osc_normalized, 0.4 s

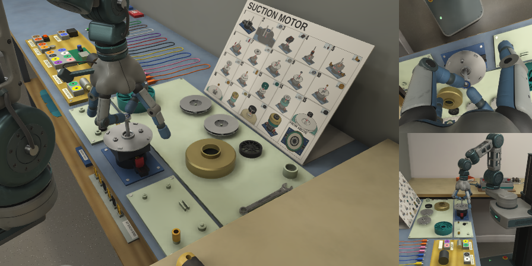R 376 -69 911, 6 -1 -100, 95 31 5, 12, tips 0 -15 129, 99 0 155, 0 16 127, -98 0 155. Base. Camera 22 -642 1349, 58 57 -58, 71 -71 1

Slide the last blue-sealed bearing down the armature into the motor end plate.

[0.002, 0.001, -0.059, 0.000, 0.000, 0.000, 1.00, 0.000, 0.000, 0.000, -0.010, 0.000, -0.001, 0.000, 0.006, 0.013, 0.000, 0.000, 0.000, 0.000, 0.000, 0.000]
